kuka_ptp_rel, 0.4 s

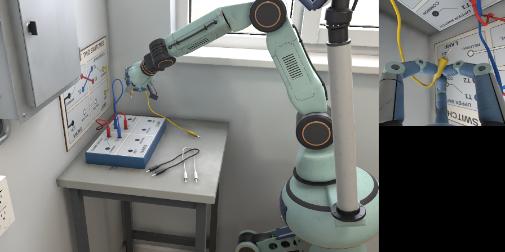R joints 4 9 99 -57 27 19, 609 -144 976, 61 -44 -66, 78 47 41, 9, tips 0 -16 131, 8 5 131, -11 6 131. Torso joints 108. Base. Camera 167 1156 1465, 15 -89 -43, -99 -17 1

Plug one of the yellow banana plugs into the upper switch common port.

PTP_REL {A1 3.96, A2 6.75, A3 1.10, A4 -24.31, A5 -8.10, A6 13.58}
GRIP(0.0)
